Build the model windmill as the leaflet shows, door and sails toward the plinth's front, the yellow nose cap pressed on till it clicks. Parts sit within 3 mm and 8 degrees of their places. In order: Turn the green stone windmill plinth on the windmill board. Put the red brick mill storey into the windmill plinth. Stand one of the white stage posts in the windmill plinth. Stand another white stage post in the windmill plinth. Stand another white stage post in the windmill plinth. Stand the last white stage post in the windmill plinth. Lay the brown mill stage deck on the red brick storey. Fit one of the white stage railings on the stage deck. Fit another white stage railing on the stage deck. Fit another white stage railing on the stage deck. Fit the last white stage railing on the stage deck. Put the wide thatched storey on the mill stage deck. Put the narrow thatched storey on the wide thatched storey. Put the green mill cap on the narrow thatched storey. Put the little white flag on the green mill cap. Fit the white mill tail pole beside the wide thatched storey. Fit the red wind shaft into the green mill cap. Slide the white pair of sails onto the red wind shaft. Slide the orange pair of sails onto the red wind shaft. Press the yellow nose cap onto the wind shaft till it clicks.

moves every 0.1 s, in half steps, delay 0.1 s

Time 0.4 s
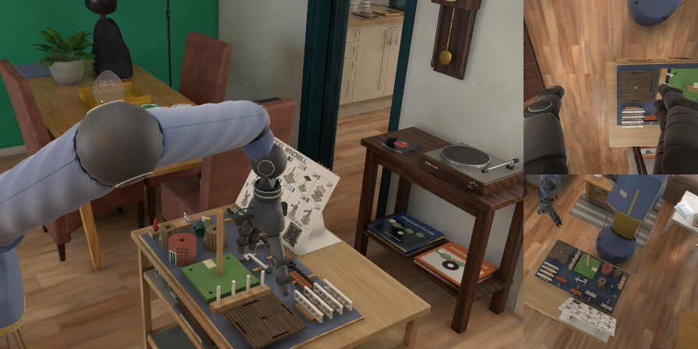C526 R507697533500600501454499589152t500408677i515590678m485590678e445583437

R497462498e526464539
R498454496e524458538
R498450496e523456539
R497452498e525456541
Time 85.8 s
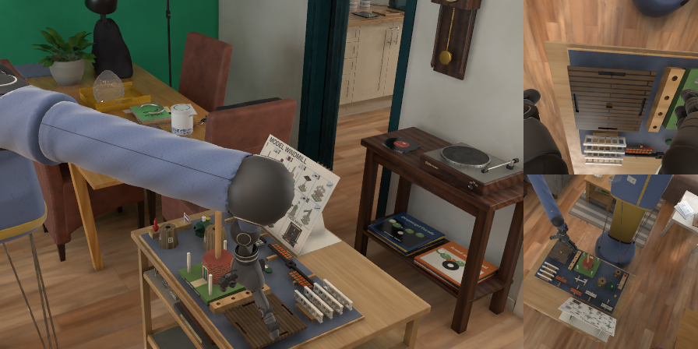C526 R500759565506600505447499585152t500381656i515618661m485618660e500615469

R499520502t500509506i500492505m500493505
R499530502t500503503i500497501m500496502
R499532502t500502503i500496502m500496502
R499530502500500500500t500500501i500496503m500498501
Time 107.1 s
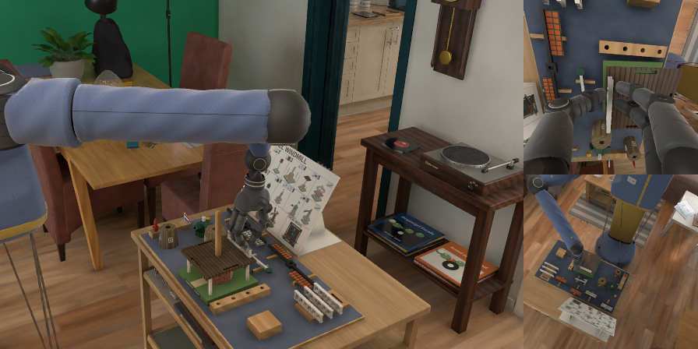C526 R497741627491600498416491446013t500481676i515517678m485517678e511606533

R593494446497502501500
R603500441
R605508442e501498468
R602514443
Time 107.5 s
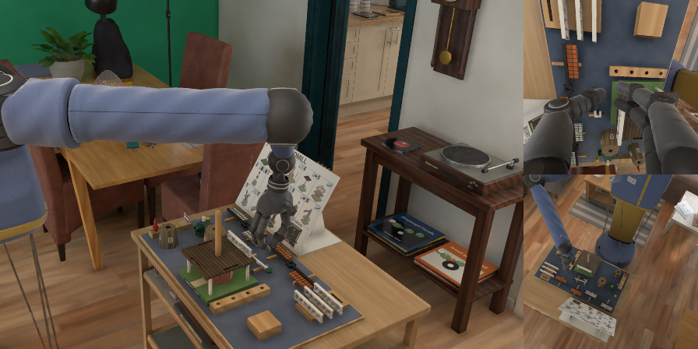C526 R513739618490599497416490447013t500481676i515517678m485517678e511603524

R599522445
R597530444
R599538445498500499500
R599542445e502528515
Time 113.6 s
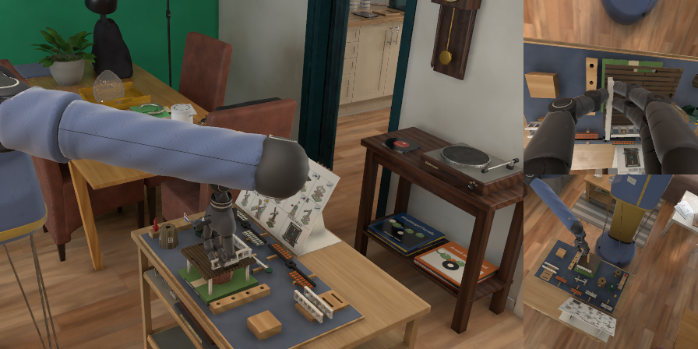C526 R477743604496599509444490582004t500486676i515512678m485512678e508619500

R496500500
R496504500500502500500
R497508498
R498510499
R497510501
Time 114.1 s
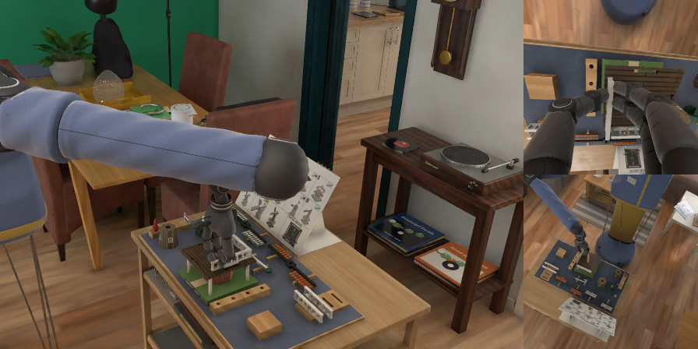C526 R476744604496599509445490583004t500486676i515512678m485512678e508620500

R496508502
R496506500
R496504500
hold
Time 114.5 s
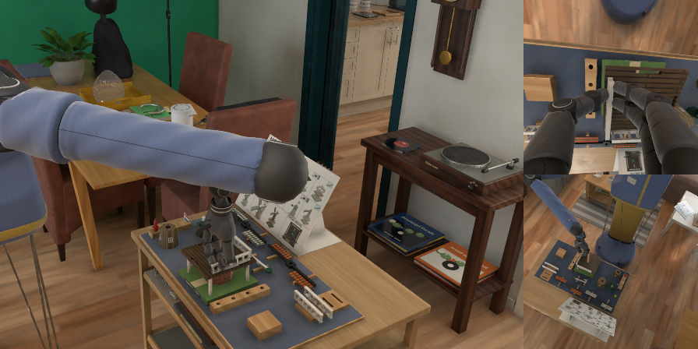C526 R477746604496599509445490583004t500486676i515512678m485512678e508621500

hold
Rt500509496i500493497m500493497
Rt500503499i500497499m500498499
Rt500499500i500501500m500501500
Rt500498500i500502500m500502500
Rt500497500i500503500m500503500
Ri500503500
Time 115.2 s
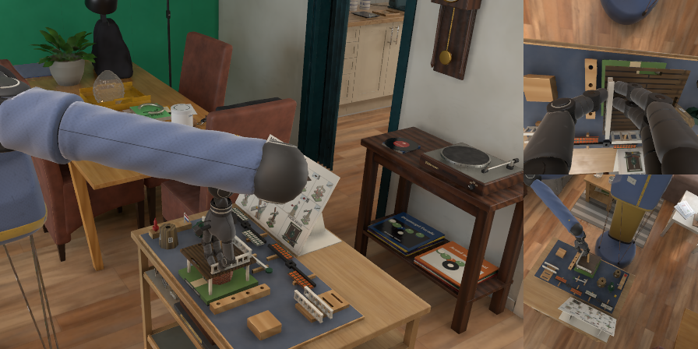C526 R476747604496599509445490583008t500484676i515514678m485514678e508621500

Rt500498500m500502500
Ri500502500m500502500
R497496501
R497484501
R500470500e501478491
R511460497500492500500
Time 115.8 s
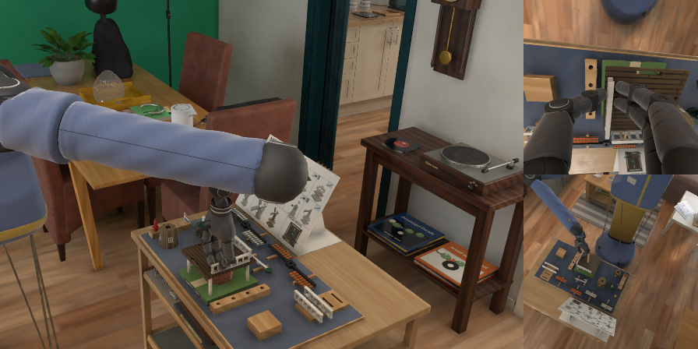C526 R476746604496599509445490583013t500482676i515517678m485517678e508621500

R532456494498482499500
R568470485497462498500
R598488480497444498500
R616500474497436498500e498478485
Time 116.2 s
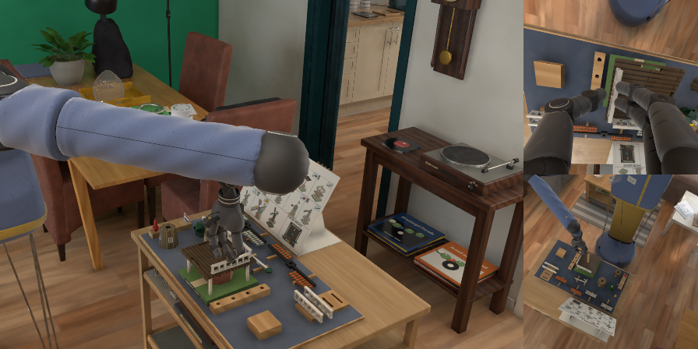C526 R484738602496600508433491574013t500482676i515517678m485517678e508614497

R621504473497432498500
R620508475497432498500
R616516474496432500500
R615524476496432500500e505492531
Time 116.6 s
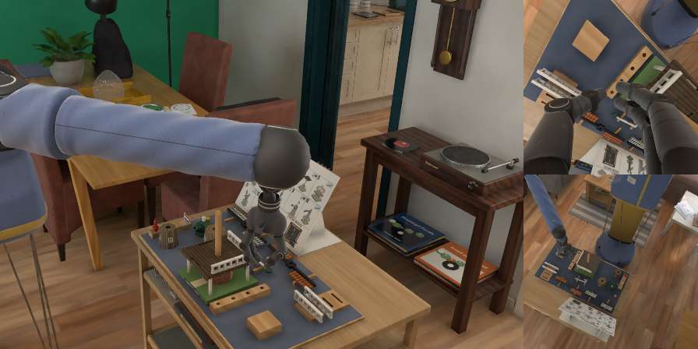C526 R511740596493600504406492533013t500482676i515517678m485517678e508610495

R615534476498430499500e508498540
R613540475500430500500e509500547
R610544476499432502500
R602542478499438502500
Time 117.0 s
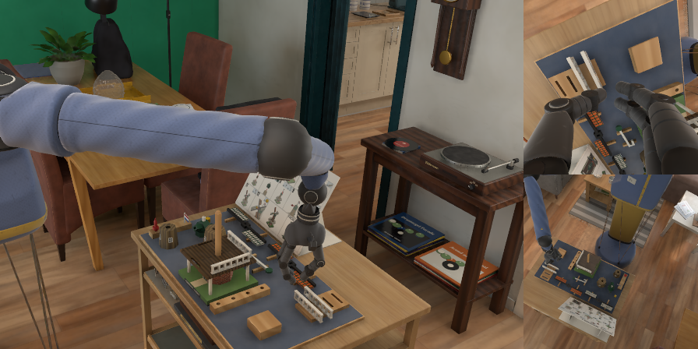C526 R536748591491600499402491482013t500482676i515517678m485517678e509609502

R586548482500448500500
R550548491499468497500
R516540496499486497500
R498522499
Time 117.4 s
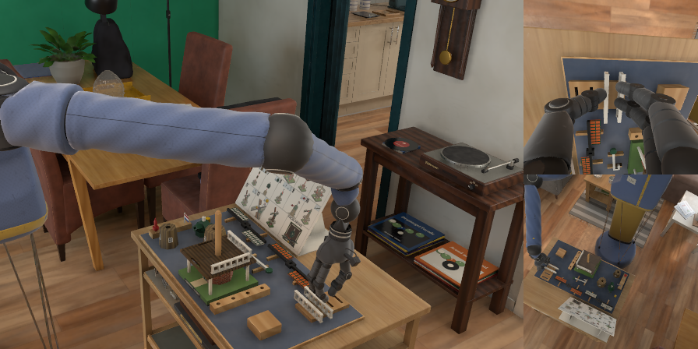C526 R555759586489599495415489448013t500482676i515517678m485517678e510613514

hold
R495498501
hold
hold
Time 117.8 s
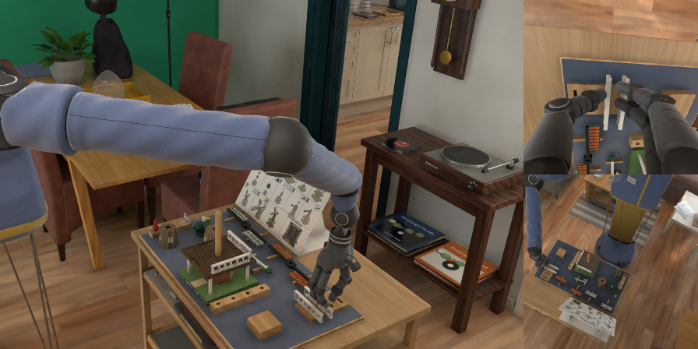C526 R555762586491599495416490446013t500482676i515517678m485517678e510614515

hold
R497506501498502499500
R497514501
R496520502501502498500
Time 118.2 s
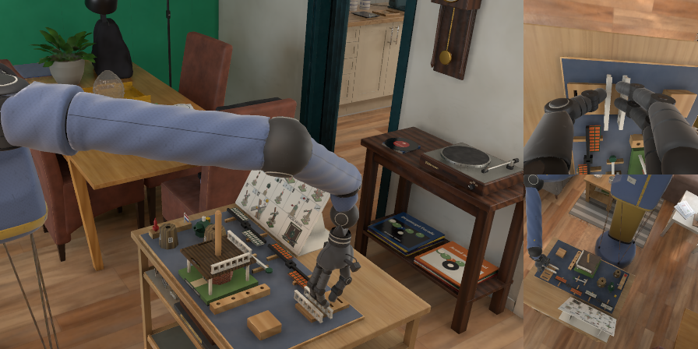C526 R555763586491599495416490447013t500482676i515517678m485517678e510615516

R499522502
R497518501
R497510501
R497502501
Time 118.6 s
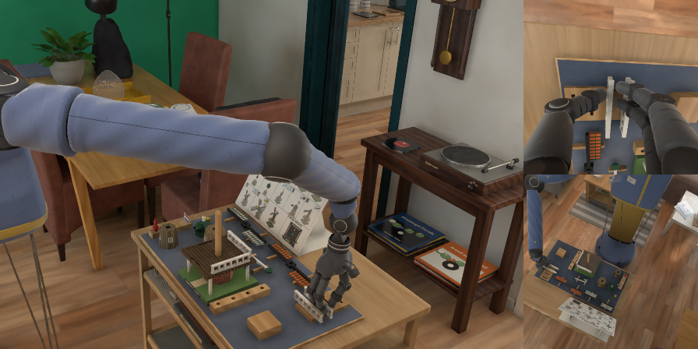C526 R555768587491599495415490448013t500482676i515517678m485517678e510618517

hold
hold
hold
Rt500505500i500495500m500495500
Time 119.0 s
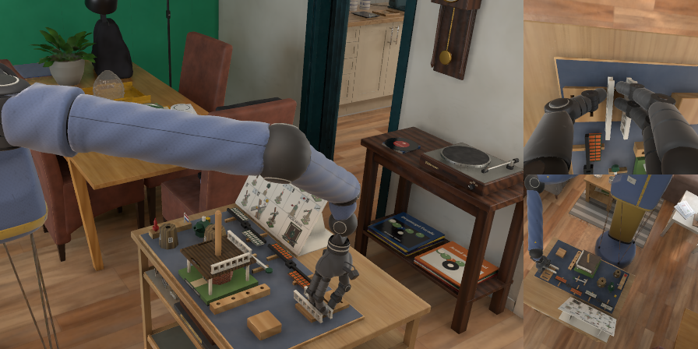C526 R555768587491600495415490448013t500482676i515517678m485517678e510619517

hold
Ri500495500m500495500
Rt500499500i500498500m500498500
Rt500504498i500496498m500497498
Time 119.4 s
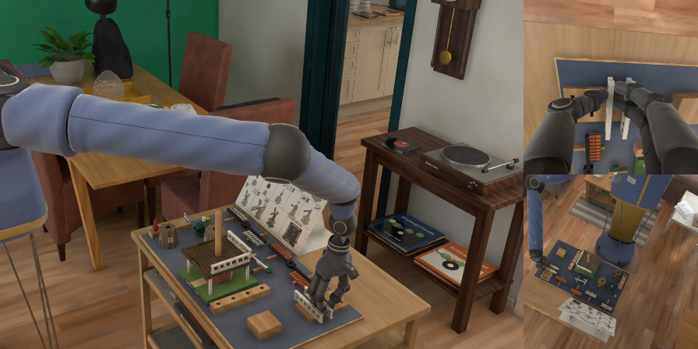C526 R555768587491600495415490448007t500485677i515514678m485514678e510619517

Rt500510496i500493497m500494497
Rt500514494i500491496m500491496
hold
R497488501
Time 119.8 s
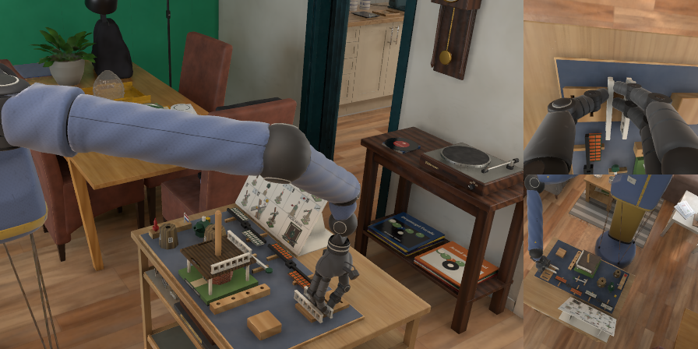C526 R555768587491600495415490448004t500486676i515513678m485513678e510619517

R497474501
R490456508500496500500
R480440521500490500500e504466509
R464436544500480500500
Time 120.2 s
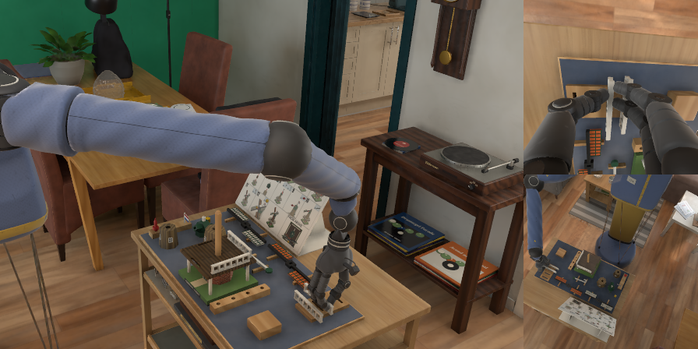C526 R555764587492600495416490447004t500486676i515513678m485513678e510616516

R443442571502466501500
R431452587502458501500
R429454590500456500500
R428454592500454500500
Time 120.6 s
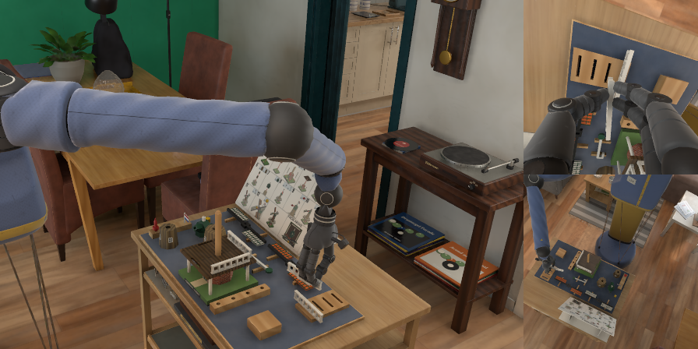C526 R544752601493600495430492429004t500486676i515513678m485513678e511607521

R427454589502454501500e497468566
R427452589502456501500e495466570
R427452589502456501500e492468575
R428452592502456501500e489470580
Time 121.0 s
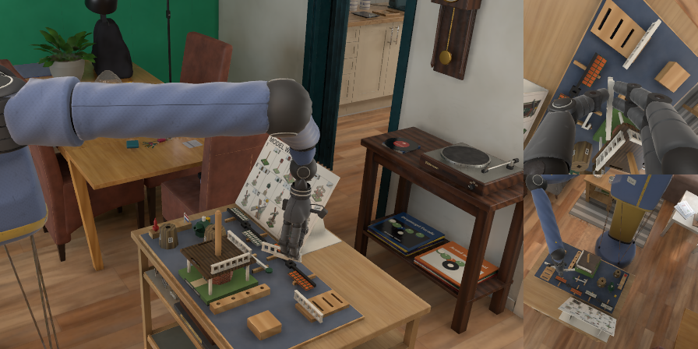C526 R529743620495600494458493410004t500486676i515513678m485513678e510600534

R429456590500456500500e486474581
R427454589500456500500e484474581
R426458584500456500500e481472577
R422466572499456502500e481478570
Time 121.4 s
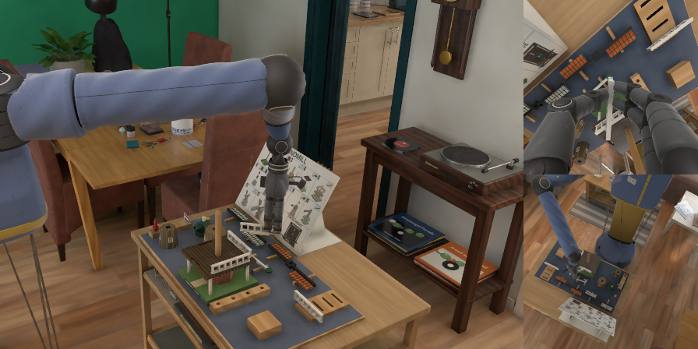C526 R514733640498600494490493401004t500486676i515513678m485513678e507592551

R413480551499456502500e482484561
R406496528499456502500e486486543
R398512506499454502500
R394524490499456502500
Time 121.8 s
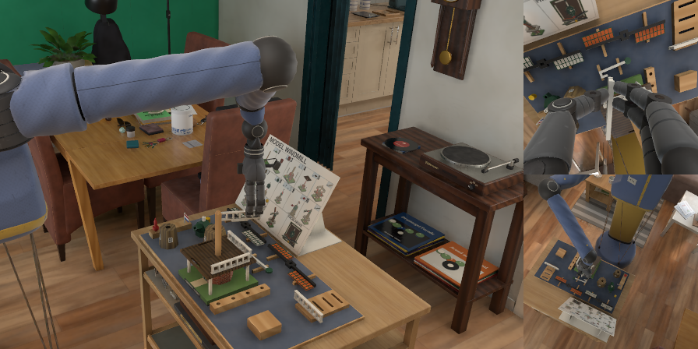C526 R496729651499600493523493403004t500486676i515513678m485513678e504587564

R394530478499458502500
R410536479500466500500
R440540487500478500500
R469536493499488502500
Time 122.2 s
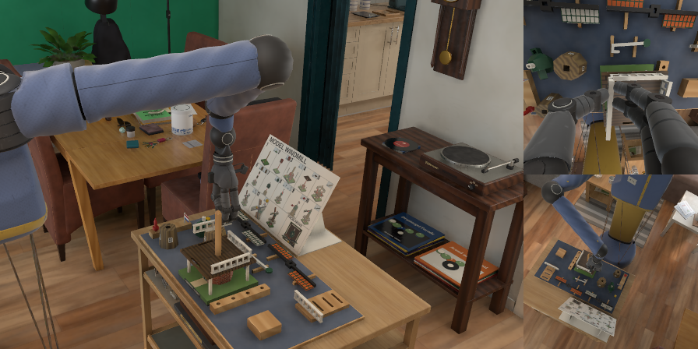C526 R475736648502600493551493414004t500486676i515513678m485513678e502589569

R486528496
R496516500
hold
hold
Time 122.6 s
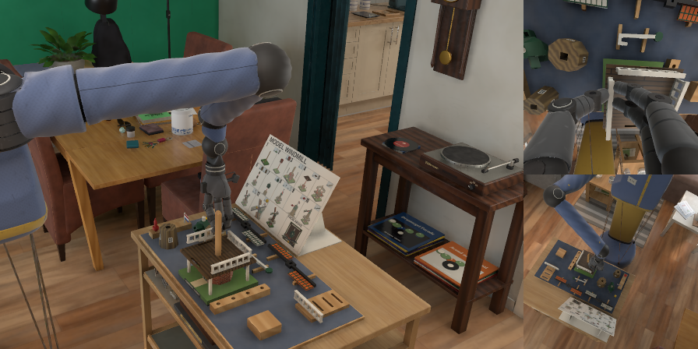C526 R471743647501600492556493417004t500486676i515513678m485513678e502593572

hold
R497500501503500499500
R497504501503502499500e501504498
R496508500
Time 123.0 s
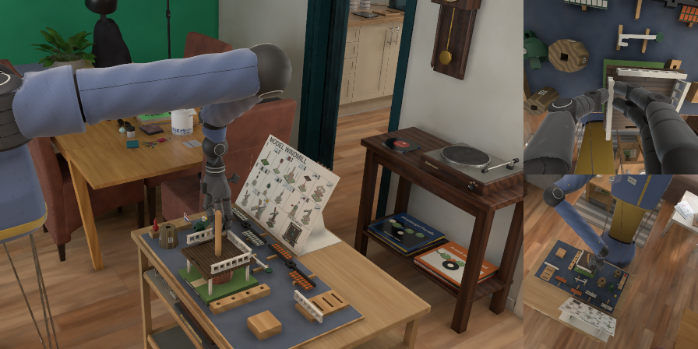C526 R471743647502600493556494417004t500486676i515513678m485513678e502593571

R496510500501502498500
R497512498
R497510498
R497506501
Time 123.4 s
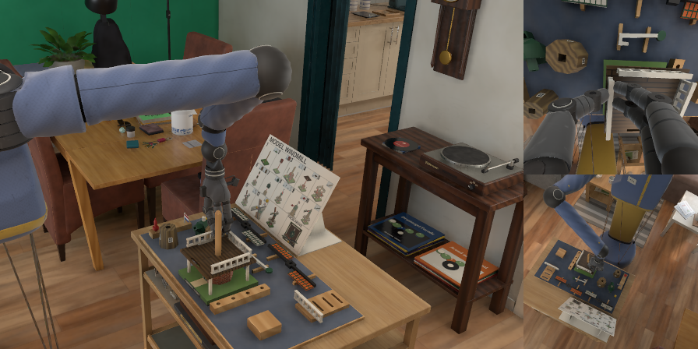C526 R471745647502600494554494416004t500486676i515513678m485513678e502595571

R497502501
R497500501
hold
hold
